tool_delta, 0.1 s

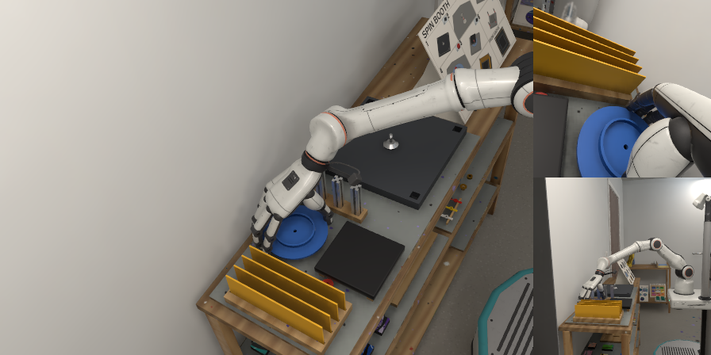R -95 1128 822, 1 100 -5, -90 -1 -43, 136, tips 23 -17 173, 30 156 173, 5 153 175, -18 151 172, -40 148 145. Base. Camera 1159, -11 74 67, 99 15 0

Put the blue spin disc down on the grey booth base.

R500500500500500500498t499524504i499475507m501486503r500492501l500497502 B500500500
